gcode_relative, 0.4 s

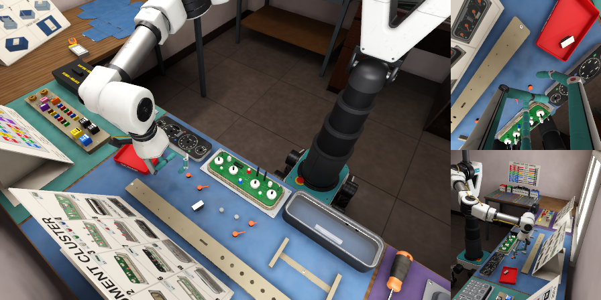R 594 -320 64, -14 -3 -99, -97 -20 14, 62, tips 0 45 164, 29 17 199, -29 17 199. Base. Camera 811 62 684, -49 -38 -79, -62 78 0

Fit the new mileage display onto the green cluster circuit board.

G91 G1 X0.3 Y29.5 Z-1.2 A-0.2 B7.9 C-34.3 S62.0
